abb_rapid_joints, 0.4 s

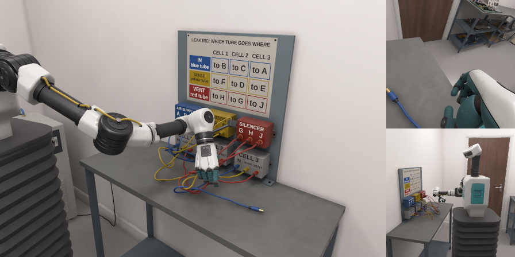R joints 4 61 70 32 -103 146, 253 -733 118, 16 -20 -97, -94 -33 -9, 10, tips 17 29 106, 17 66 108, 6 43 75, -10 40 66, -21 39 60. Torso joints 443. Base. Camera -557 -994 636, 86 37 -36, 40 -91 1
MoveAbsJ [4.4,61.1,69.7,31.9,-103.2,146.4], vmax, fine, tool0;
g_MoveTo 10.3;
Set_thumb [17.3,29.0,106.1];
Set_index [17.4,65.5,107.6];
Set_middle [6.5,43.1,74.7];
Set_ring [-10.2,40.3,66.1];
Set_little [-21.1,39.3,59.8];
Set_torso [442.5];
Set_base [0.0,0.0,0.0];

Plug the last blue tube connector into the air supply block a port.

MoveAbsJ [-2.0,59.7,66.7,37.6,-93.6,153.3], vmax, fine, tool0;
g_MoveTo 10.4;
Set_thumb [16.6,28.1,106.8];
Set_index [17.1,65.9,107.3];
Set_middle [6.5,42.9,75.2];
Set_ring [-10.4,40.0,65.6];
Set_little [-20.8,39.4,59.9];
